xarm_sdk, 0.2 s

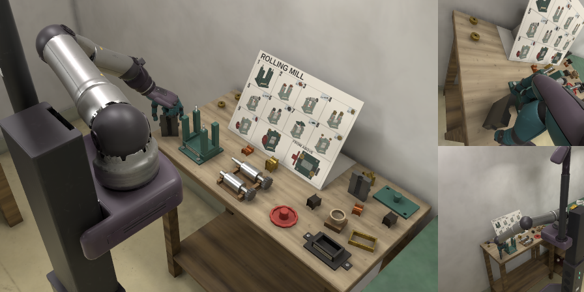R 458 395 81, 0 0 -100, 74 -67 0, 48, tips 15 3 125, 15 90 125, 6 43 72, -10 40 62, -21 39 56. Base. Camera -314 -701 1085, 52 56 -65, 73 -68 0
arm.set_servo_cartesian([458.1, 394.5, 81.3, 179.9, 0.0, 48.2])
arm.set_gripper_position(428)
arm.move_thumb(15.4, 3.2, 124.7)
arm.move_index(14.8, 90.0, 125.4)
arm.move_middle(6.3, 43.3, 71.9)
arm.move_ring(-9.6, 40.3, 62.3)
arm.move_little(-21.3, 38.9, 56.0)
base.move(0.0, 0.0, 0.0)

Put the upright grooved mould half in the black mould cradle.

arm.set_servo_cartesian([458.9, 395.7, 75.7, 179.9, 0.0, 48.2])
arm.set_gripper_position(427)
arm.move_thumb(15.5, 2.7, 124.6)
arm.move_index(14.9, 90.3, 125.4)
arm.move_middle(6.3, 43.4, 73.2)
arm.move_ring(-9.6, 40.4, 63.6)
arm.move_little(-20.8, 38.2, 58.1)
base.move(-0.2, -0.2, 0.0)
